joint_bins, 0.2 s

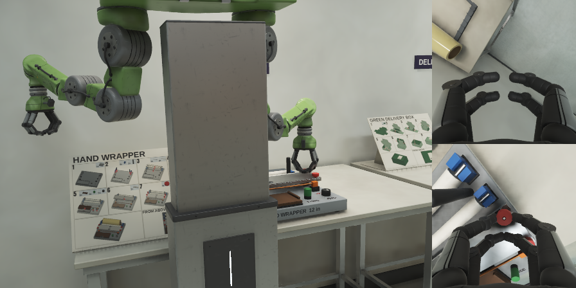R joints 56 -25 64 65 134 129 -155, 288 -503 108, 1 0 -100, -61 -79 0, 20, tips 18 -17 146, 18 19 145, -18 4 140, -18 -5 140. L joints 35 17 76 21 117 151 26, 498 492 311, 0 0 -100, -57 82 0, 14, tips 18 15 131, 18 -15 131, -18 -15 130, -18 15 131. Torso joints 841. Base. Camera -980 281 462, 94 -30 -15, -31 -95 -4

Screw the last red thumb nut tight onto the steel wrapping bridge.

124 131 118 139 126 130 188 10 128 128 128 128 128 128 128 128 128 128 128 128 128 128 128 128 128 128 128 28 128 128 128 128 128 128 128 128 128 128 128 128 128 128 128 128
